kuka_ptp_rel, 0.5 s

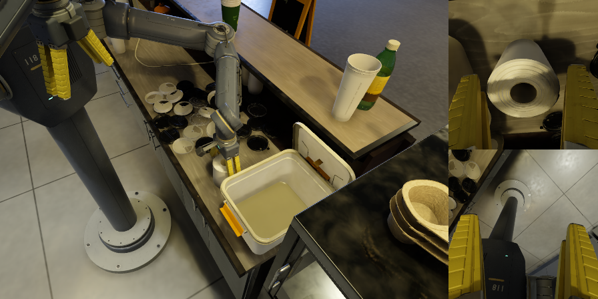R joints 114 28 -65 122 -102 136 -129, 351 -101 530, 0 0 -100, 3 -100 0, 110. L joints 81 27 -99 92 -126 92 -86, 607 120 85, 0 0 -100, -83 56 0, 110. Camera 854 -445 905, -26 59 -76, 91 42 1

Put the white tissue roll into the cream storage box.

L: PTP_REL {A1 -0.16, A2 0.05, A3 -0.06, A4 -0.11, A5 -0.03, A6 -0.21, A7 -0.04}
L: GRIP(78.1)
